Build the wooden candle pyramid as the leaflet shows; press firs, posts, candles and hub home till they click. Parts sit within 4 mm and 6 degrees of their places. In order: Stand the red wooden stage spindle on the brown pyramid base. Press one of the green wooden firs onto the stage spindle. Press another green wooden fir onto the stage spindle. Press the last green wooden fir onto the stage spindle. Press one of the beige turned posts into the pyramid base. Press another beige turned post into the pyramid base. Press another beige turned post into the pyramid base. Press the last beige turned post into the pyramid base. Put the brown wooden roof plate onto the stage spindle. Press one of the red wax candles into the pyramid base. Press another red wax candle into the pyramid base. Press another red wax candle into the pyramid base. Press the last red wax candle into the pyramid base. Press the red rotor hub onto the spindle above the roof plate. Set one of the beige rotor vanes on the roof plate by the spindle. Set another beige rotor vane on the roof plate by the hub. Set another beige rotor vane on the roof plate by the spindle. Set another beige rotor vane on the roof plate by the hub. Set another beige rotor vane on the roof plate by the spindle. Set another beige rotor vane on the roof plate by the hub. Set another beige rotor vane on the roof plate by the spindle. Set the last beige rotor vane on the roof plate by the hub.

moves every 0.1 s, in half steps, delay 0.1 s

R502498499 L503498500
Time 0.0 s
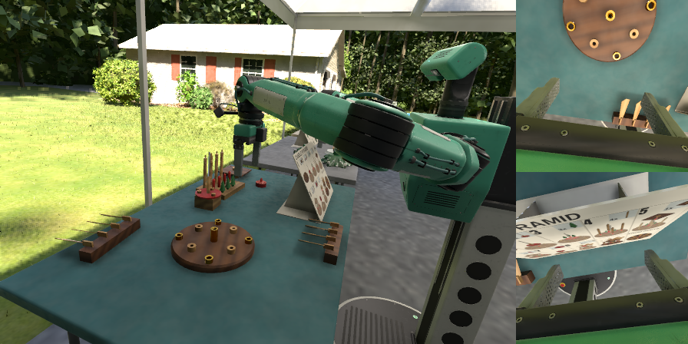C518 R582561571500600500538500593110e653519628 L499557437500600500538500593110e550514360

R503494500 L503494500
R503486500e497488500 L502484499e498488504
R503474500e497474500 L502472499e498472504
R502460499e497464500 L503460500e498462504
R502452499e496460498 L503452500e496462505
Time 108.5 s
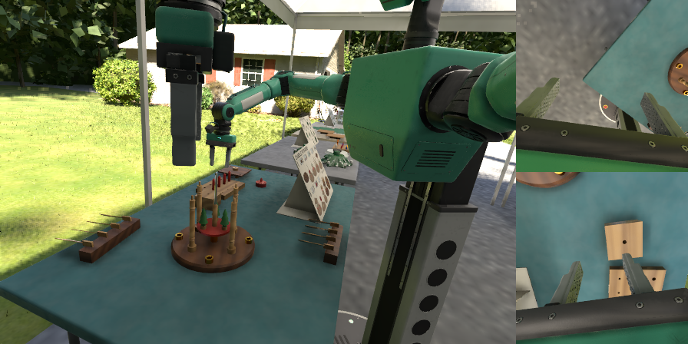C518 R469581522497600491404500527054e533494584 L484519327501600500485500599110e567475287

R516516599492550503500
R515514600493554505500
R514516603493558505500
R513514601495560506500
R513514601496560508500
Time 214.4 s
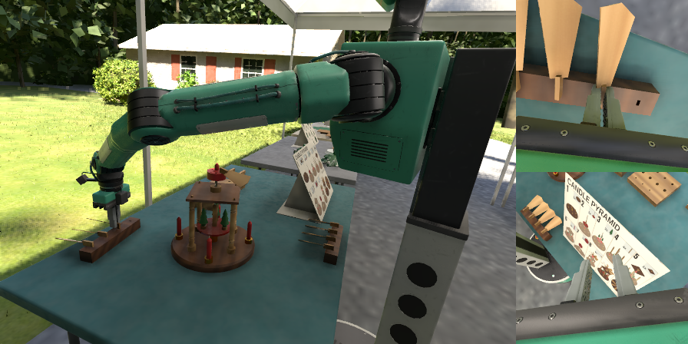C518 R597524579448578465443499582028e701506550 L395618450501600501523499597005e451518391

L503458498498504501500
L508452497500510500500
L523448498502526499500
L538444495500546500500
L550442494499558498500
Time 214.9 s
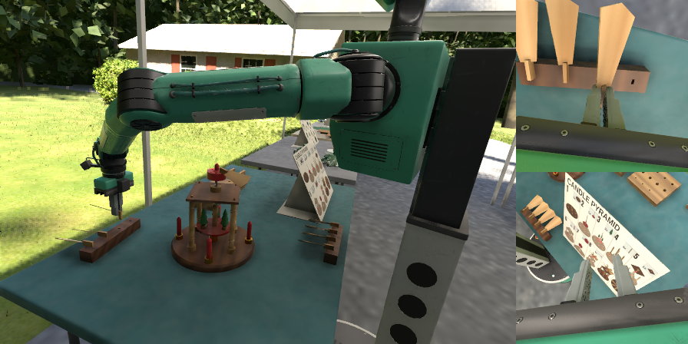C518 R597524579448578465443499582028e701506550 L398606450500600501537500593005e449510385

L555440495499562498500e499460461
L558442495499564498500e502460462
L561442496499566498500e503464463
L561442496499566498500e504468465
L561440496499564498500e505470472
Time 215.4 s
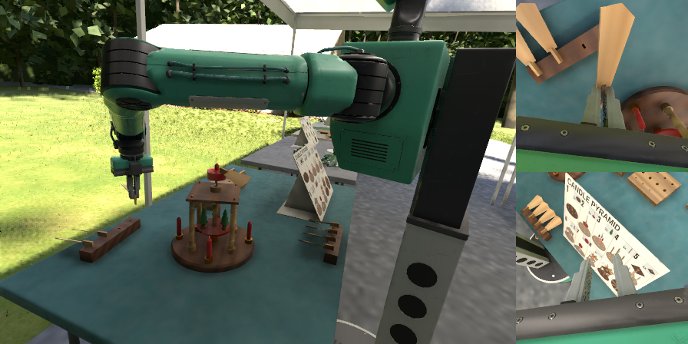C518 R597524579448578465443499582028e701506550 L413590450500600500583500556005e450499372

L562438498499564498500e506468471
L564438496500564500500
L568438496500566500500
L569436497499564498500
L572434498499564498500
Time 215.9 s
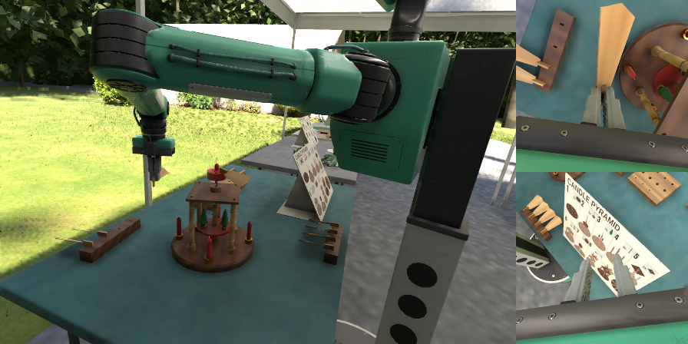C518 R597524579448578465443499582028e701506550 L431573449499600500600501498005e452491363

L575436498499564498500e507470483
L579434498499566498500
L582434498499564498500
L586438497499564498500
L591444497499564498500e503476498
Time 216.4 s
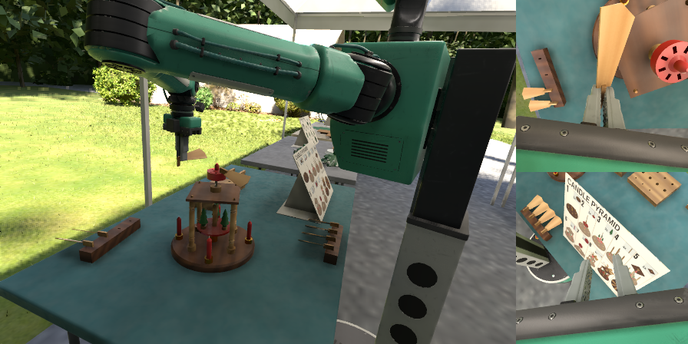C518 R597524579448578465443499582028e701506550 L451556449499600499581500441005e454484358

L593456495500564500500e503476500
L588468496500564500500e500484507
L584486494499564498500e498492514
L577502491499562498500e496498515
L565518491499558498500e493508515
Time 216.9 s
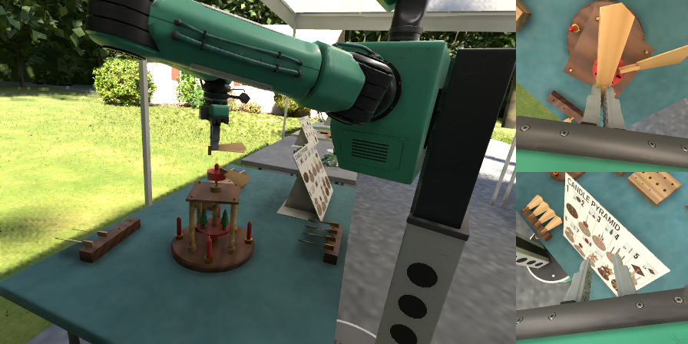C518 R598524579448578465443499582028e701506550 L475547448499600499532500405005e455479358

L549530490500550500500e494512512
L527536493502530499500
L512536496502512499500
L503522498
L500506497500500500500
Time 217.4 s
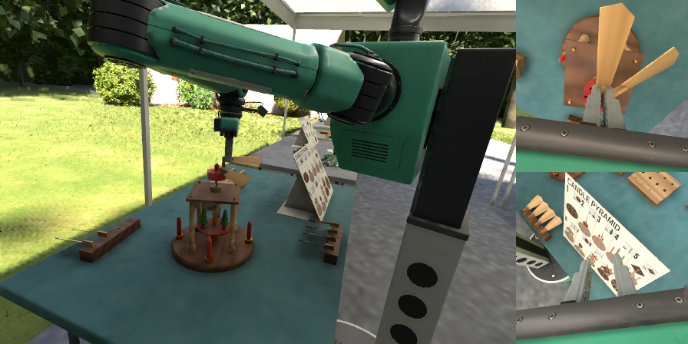C518 R597524579448578465443499582028e701506550 L484556447499600500502500400005e453482361

hold
hold
L502506496500500500500
L502514496
L502516496
L500512497
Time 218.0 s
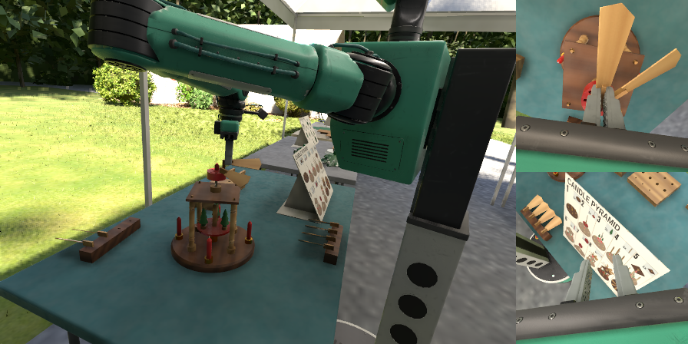C518 R597524579448578465443499582028e701506550 L484557447499600499501499400005e453484362

L500512497
L500512497
L500514497
L500514497
L500508497
